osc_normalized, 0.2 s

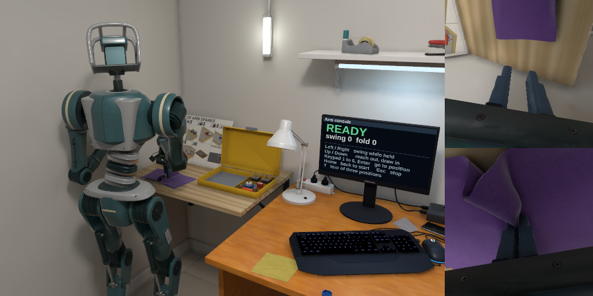R 460 14 14, 8 -2 -100, 30 95 1, 4. L 417 186 138, 55 -12 -83, -71 45 -54, 22. Base. Camera -1352 -874 813, 91 28 -31, 29 -96 -2

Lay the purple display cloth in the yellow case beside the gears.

[0.004, -0.002, 0.007, -0.004, 0.008, 0.001, 0.99, 0.000, 0.000, 0.000, 0.000, 0.000, 0.000, 0.60, 0.000, 0.000, 0.000]
